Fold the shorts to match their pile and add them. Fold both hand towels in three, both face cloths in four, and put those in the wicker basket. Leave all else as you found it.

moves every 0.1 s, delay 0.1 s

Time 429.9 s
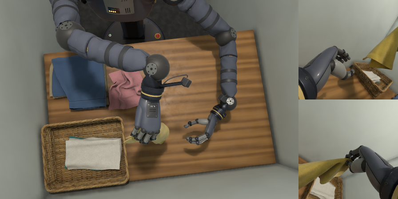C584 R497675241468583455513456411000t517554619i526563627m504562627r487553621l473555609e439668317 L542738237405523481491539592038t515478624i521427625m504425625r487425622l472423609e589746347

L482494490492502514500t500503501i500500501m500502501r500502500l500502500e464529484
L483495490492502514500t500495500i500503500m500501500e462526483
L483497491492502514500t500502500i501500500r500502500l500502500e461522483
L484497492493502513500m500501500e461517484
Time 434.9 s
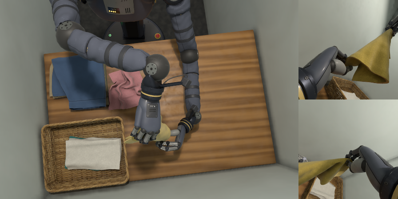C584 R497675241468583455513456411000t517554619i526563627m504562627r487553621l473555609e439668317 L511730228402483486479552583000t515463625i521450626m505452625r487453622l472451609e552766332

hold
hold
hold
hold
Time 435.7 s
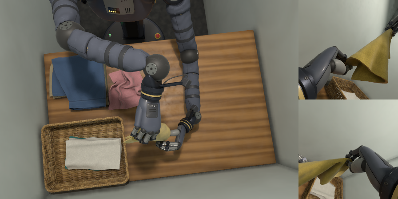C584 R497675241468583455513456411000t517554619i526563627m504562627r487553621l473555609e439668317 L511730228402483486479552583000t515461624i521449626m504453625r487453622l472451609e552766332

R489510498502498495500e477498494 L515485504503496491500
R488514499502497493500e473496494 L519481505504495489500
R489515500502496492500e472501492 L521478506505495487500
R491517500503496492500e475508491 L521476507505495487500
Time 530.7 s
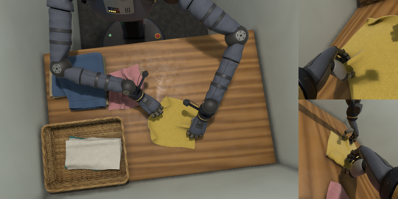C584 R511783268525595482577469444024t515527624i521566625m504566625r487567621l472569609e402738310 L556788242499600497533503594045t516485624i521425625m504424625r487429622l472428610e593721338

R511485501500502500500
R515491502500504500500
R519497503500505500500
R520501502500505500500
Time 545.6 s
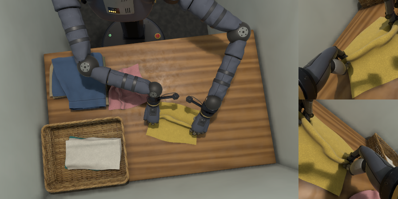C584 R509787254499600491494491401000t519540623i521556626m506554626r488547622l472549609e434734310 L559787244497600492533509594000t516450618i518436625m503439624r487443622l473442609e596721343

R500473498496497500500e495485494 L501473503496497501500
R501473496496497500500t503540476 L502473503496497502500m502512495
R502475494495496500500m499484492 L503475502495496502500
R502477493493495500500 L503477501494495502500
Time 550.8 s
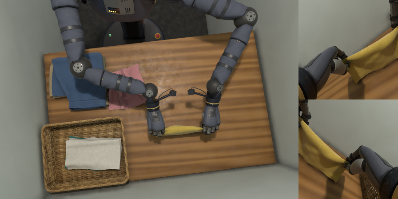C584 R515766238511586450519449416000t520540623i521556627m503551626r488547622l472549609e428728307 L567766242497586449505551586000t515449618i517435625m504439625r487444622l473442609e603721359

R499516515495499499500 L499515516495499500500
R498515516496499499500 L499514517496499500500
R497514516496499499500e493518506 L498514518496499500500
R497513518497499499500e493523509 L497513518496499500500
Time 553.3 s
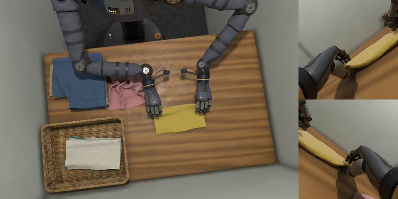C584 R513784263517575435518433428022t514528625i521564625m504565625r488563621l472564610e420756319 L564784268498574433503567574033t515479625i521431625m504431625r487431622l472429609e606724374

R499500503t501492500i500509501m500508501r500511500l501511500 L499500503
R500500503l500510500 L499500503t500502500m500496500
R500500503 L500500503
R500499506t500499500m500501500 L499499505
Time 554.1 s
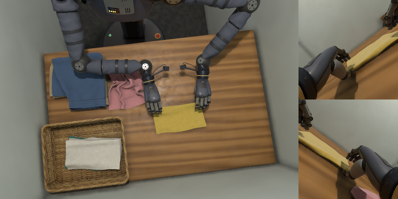C584 R512783268517575436518434427040t515519624i521574626m504574626r488575622l473576610e419757320 L564784274498575434503566575040t515480624i521426625m504426625r487425622l472423609e607721376

R497498517502500501500e498500500 L499498518502500500500
R495496517503500501500e496501500 L501497517503500500500
R494495516504500501500 L502494515504500500500
R494490513505500501500 L503490513506501500500
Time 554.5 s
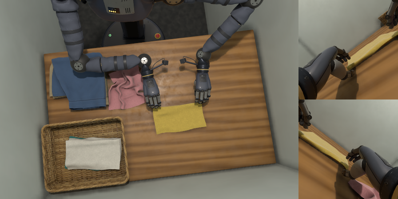C584 R511782276516577439519437425040t515519624i521574626m504574626r488575622l473576609e417758320 L564783281498577436502564577040t515480624i521426625m504426625r487425622l472423609e608714378

R494486509506500502500 L504487510507500500500
R494484506506500502500 L504484507506500500500
R494483504506500502500 L504483506506500500500
R495482503506500501500 L504482505506500500500
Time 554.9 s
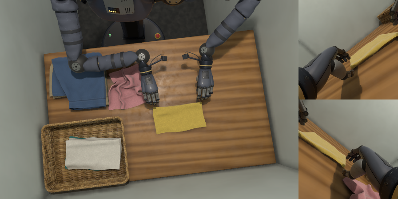C584 R508777280514583445520444420040t515519624i521574626m504574626r488575622l473576609e416757320 L565777286498583444503557582040t515480624i521426625m504426625r487425622l472423609e608703381

R495482502505500501500e499490493 L504482503505500500500
R496486501504500501500 L503485502504500500500
R497490501502500501500 L503489501
R498495500 L502495501501500500500
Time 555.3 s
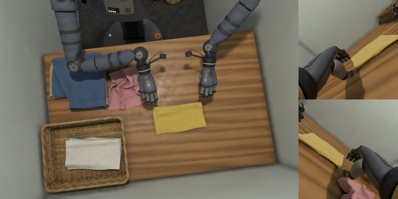C584 R506770281513586451521450416040t515519624i521574626m504574626r488575622l473576609e415754317 L567770287498586449502551586040t515480624i521426625m504426625r487425622l472423609e607693383

hold
R500499500501500500500
hold
hold
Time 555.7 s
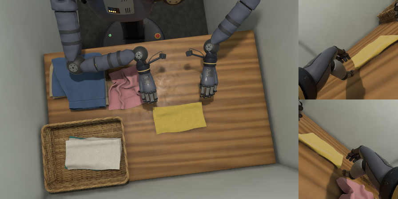C584 R506769281512587452521450416040t515519624i521574626m504574626r488575622l473576609e415753317 L567770287498586450503550586040t515480624i521426625m504426625r487425622l472423609e607691383

R497491499 L500499491501501500500t500504500i500496500m500496500r500497500l500496500
R494481497 L500499482502501499500t500513500i500488500m500488500r500488500l500488500
R489470495 L500500472504501499500t500521500i500480500m500480500r500480500l500481497
R486463494e491482489 L500500466505501500500t500521500i500481500m500479500r500481500l500482495
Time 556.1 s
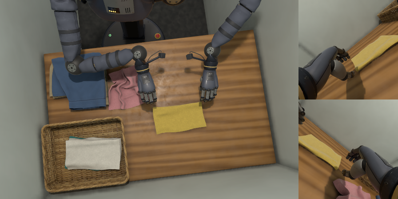C584 R504764280512587452521450416040t515519624i521574626m504574626r488575622l473576609e414752316 L567770282498588452504548588054t515487625i521418625m504418625r487418622l472414610e607694382

R485459494500499500500e490479488 L499499465505501500500i500486500r500486499
R485458494e492480490 L497499469504501500500
R485458494e492480491 L495499474504501500500t500502500e498546490
R485458494e493479491 L493498478504502499500
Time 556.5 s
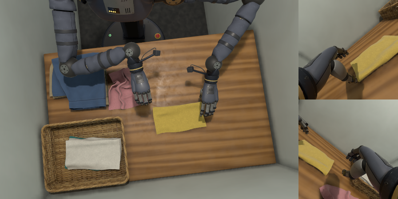C584 R498746277513587452522450416040t515519624i521574626m504574626r488575622l473576609e410744312 L567770268497591458505542591090t515505624i521400625m504401625r487401621l472400605e608710378

R485461494e493480492 L490499483505505498500
R486464494500499500500 L490501488505508498500
R487466495 L490501491505511498500
R487467496 L491501492505513498500
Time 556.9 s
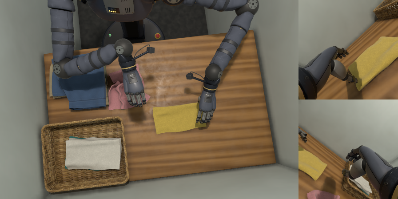C584 R492730275513587452523450416040t515519624i521574626m504574626r488575622l473576609e407736308 L563770262496594466514535593090t515506625i521400625m504401625r487400621l472400605e606722372

R488468495e492476493 L491501493505514498500
R488468495e487466492 L491502493505515498500
R487467495e481459493 L490503493506515498500
R487467495500499500500e481456497 L489503492505515498500
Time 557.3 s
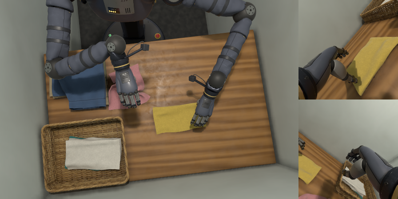C584 R486716273513587452523450416040t515519624i521574626m504574626r488575622l473576609e404725305 L559771259492596475534527590090t515506625i521400625m504401625r487400621l472400605e604726366

R487468495e482461499 L490503493505515498500
R487470496e487472501 L491503494505514497500
R489472497e493482501 L490504494506514497500e495503489
R490472496 L491503494505514498500e489509479
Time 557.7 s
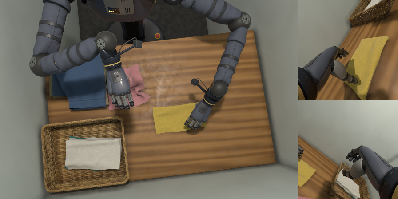C584 R481702271514587452524450417040t515519624i521574626m504574626r488575622l473576609e396710305 L554772256491598484554518582090t515506625i521400625m504401625r487400621l472400605e601730358

R490477497 L491505496504515498500
R491477497 L491503496502516498500
R492479498 L492503496501515498500
R492480498 L492505498501515498500
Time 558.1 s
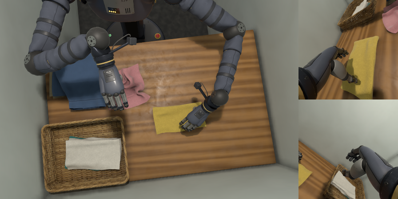C584 R477692270514587452524450417040t515519624i521574626m504574626r488575622l473576609e395704305 L550774254491599491572512569090t515506625i521400625m504401625r487400621l472400605e596734350

R492480498 L492505498501515498500
R492481498 L492505498501515498500
R492482498 L492504498501515498500
R493483499 L492505499501515498500
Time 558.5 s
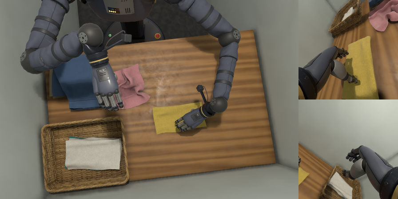C584 R474684269514587452524450417040t515519624i521574626m504574626r488575622l473576609e394699306 L547776254493600494586509551090t515506625i521400625m504401625r487400621l472400605e592737343

R493482499 L492505499501515498500
R493483499 L492506500501516497500
R494484499 L492506500501516497500
R494485499e496488503 L492506500501514498500
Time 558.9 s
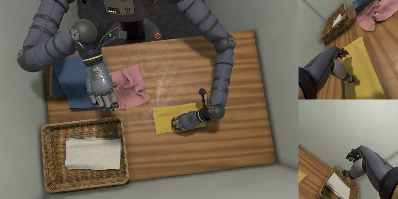C584 R471676268514587452524450417040t515519624i521574626m504574626r488575622l473576609e393695306 L544779254495600497595505530090t515506625i521400625m504401625r487400621l472400605e586738336

R496489499e497492502 L494505500501511499500
R497492500e499495501 L496504501501509499500
R499496500 L497502501501505499500
L499500500
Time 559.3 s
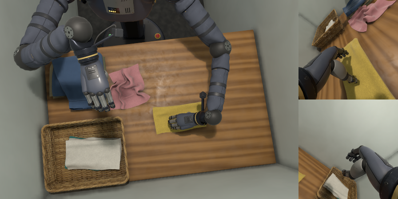C584 R469672268514587452524450417040t515519624i521574626m504574626r488575622l473576609e392692307 L541781254497600499599503514090t515506625i521400625m504401625r487400621l472400605e581738331

hold
hold
L500502500
L500505500
L500508500
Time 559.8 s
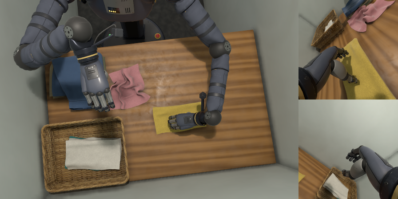C584 R469672268514587452524450417040t515519624i521574626m504574626r488575622l473576609e392691307 L541781254497600500599503514090t515506625i521400625m504401625r487400621l472400605e581738330

L500510500
L500511500
L500510500
L500508500
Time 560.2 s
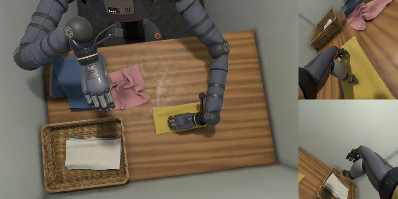C584 R469672268514587452524450417040t515519624i521574626m504574626r488575622l473576609e392691307 L541785254497600500599503514090t515506625i521400625m504401625r487400621l472400605e580739331

L500506500
hold
hold
hold
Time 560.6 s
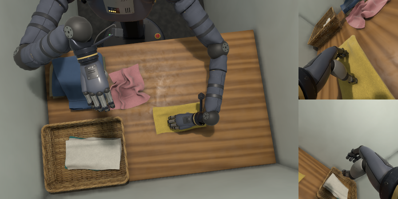C584 R469672268514587452524450417040t515519624i521574626m504574626r488575622l473576609e392691307 L541788254497600500599503514091t515506625i521400625m504401625r487400621l472400605e580740331

R500500500 L500502501
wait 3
Lt501497500i500503500m500503500r500503500l500502501
Lt501483502i499509501m500505500r500506500l500505502
Lt502464501i499518502m500510500
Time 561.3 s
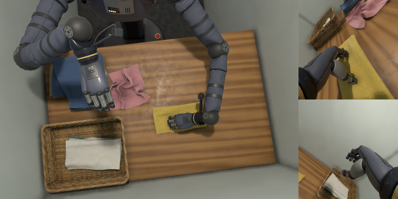C584 R469672268514587452524450417040t515519624i521574626m504574626r488575622l473576609e392691307 L541788254497600500599503514089t514506624i521402626m504402625r487401621l472401605e580740331

Lt502455497i499523501m500513500r500505500l500504502
L500502500t502464495r500504500l500503501
Lt502477492i500520496m500515499r500507500l501506502
Lt501485492i500519495m500519498r500510500l500507502
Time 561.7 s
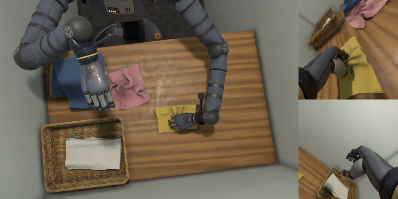C584 R469672268514587452524450417040t515519624i521574626m504574626r488575622l473576609e392691307 L541788254497600500599503514030t516463623i520423627m504415625r487408621l472407608e580740331

Lt500500498i500509497m500511499r500506500l500505501
Lt498512503i501500500m500504500r500509500l500506501
Lt498529505i501485501m500489501r500499500l501500500
Lt498520504i501493501m500497501r500507500l500505501
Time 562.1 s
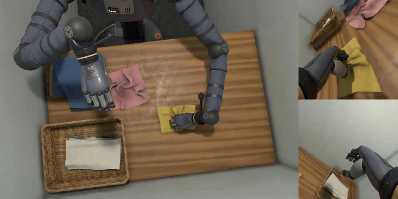C584 R469672268514587452524450417040t515519624i521574626m504574626r488575622l473576609e392691307 L541788254497600500599503514024t516467622i521430625m504426624r487418621l472415609e580740331

Lt499525501i500485500m500489501r500496500l500498500
Lt499514500i500495500m500498501r500502500l500503500
Lt500517499i500490499m500492500r500495500l500497499
L501502500500500501500t500508500i500497500m500497500r501500500l500501499
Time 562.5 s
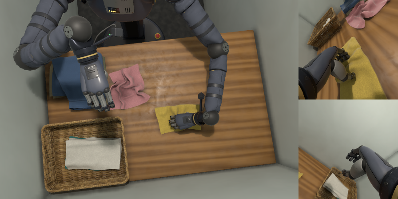C584 R469672268514587452524450417040t515519624i521574626m504574626r488575622l473576609e392691307 L541788254497600500599503514059t515491624i521416625m504417626r487418621l473416610e580740331

Lt500501500i500499500m500499500r500502500l500501500
Lt501479499i500510500m500507499r500506500l500505500
Lt503461494i499519498m500512498
Lt505449486i499526496m500515497l500503500
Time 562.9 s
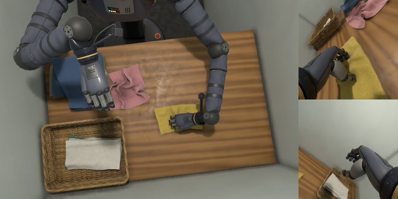C584 R469672268514587452524450417040t515519624i521574626m504574626r488575622l473576609e392691307 L541788254496600499599504514055t515488624i521419625m504418625r487420622l472418609e580740331

Lt504458484i499524495m501516497r500506500l500506500
Lt502479491m501513498r500510500l500511500
Lt500491497i500513497m500510499r500511500l500512500
L500500500500500501500t500495499i500511498r500508500
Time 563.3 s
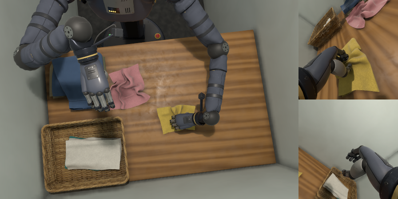C584 R469672268514587452524450417040t515519624i521574626m504574626r488575622l473576609e392691307 L541788254496600499599504514013t517458619i520432624m504430624r487429622l472427609e580741331

Lt499500501i501507499m500505500r500503500l500502500
Lt498508503i501502500m500502500r500499500l500498500
Lt498514504i501499501m500499501r500497500l500496500
Lt498508503i500497501r500501500l501500500
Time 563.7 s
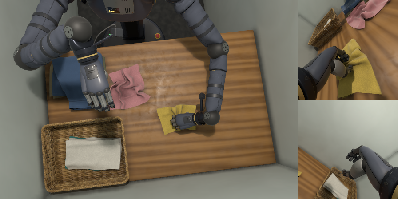C584 R469672268514587452524450417040t515519624i521574626m504574626r488575622l473576609e392691307 L541788254495600499599505514018t517465622i521433625m504432625r487432622l472431609e580741331

L500501500500500501500i500499500r500503500l500503500
Lt500492498i500504499m500503499r500505500l500505500
L501502500t501477492i500512497m500507498r500504500
L501502500500500501500t504464483i499519494m500511496
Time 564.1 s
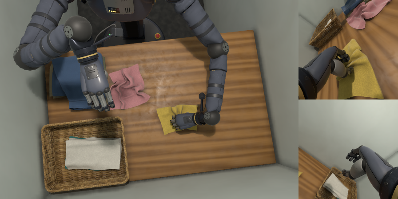C584 R469672268514587452524450417040t515519624i521574626m504574626r488575622l473576609e392691307 L541788254494600499599506514021t516468624i521433625m504432625r487435622l472433609e580741331

Lt505463480i499521492m501512496l500501500
L500501500499500501500i499521492m501512496r500502500l500502500
Lt505468481r500503500
L500500500500500501500t505468481i500522492m500512496l500503500
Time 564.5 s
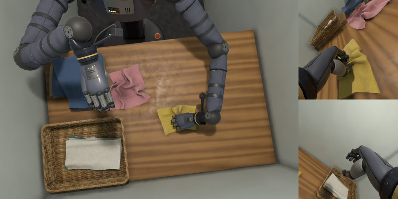C584 R469672268514587452524450417040t515519624i521574626m504574626r488575622l473576609e392691307 L541788254493600499599507514010t516460621i520435624m504434625r487436622l472435609e580741331

Lt505467481m500513496r500504499
Li500523492l500502500
Lt505466480m501513495r500504499
Li499524491m501514495r500504499l500502500
L500501500t505465480
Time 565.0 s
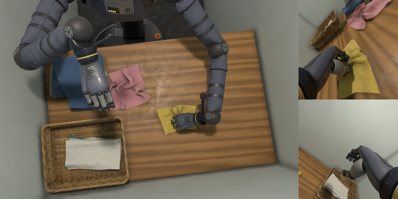C584 R469672268514587452524450417040t515519624i521574626m504574626r488575622l473576609e392691307 L541788254492600499599508514009t516460622i520436625m504435625r487438622l472438609e580741331

Lr501504500
Lt506465479i502524490l500501500
Lt506464479i502525490m500514494r501504499l500501500
Lr500504499
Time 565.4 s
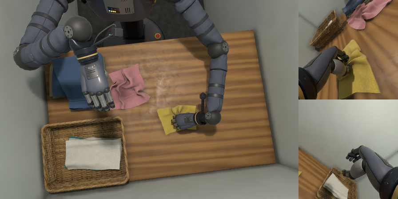C584 R469672268514587452524450417040t515519624i521574626m504574626r488575622l473576609e392691307 L541788254492600499599508514009t516460622i521436625m505436625r487439623l472440609e580741331

hold
Ll500501500
Lt506464478
L500500500
L500495500500499500500
L500489500500497500500
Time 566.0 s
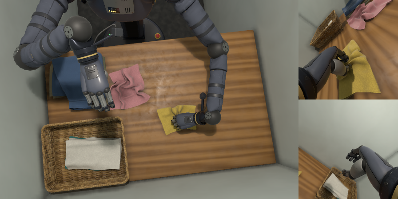C584 R469672268514587452524450417040t515519624i521574626m504574626r488575622l473576609e392691307 L541788254492600499599508514008t515459622i518436625m503436625r487440623l472441609e580741331

L499480499500496501500
L497473498500496501500
L496470498500496501500i502526490
L496471499500496501500r501504499e507488501
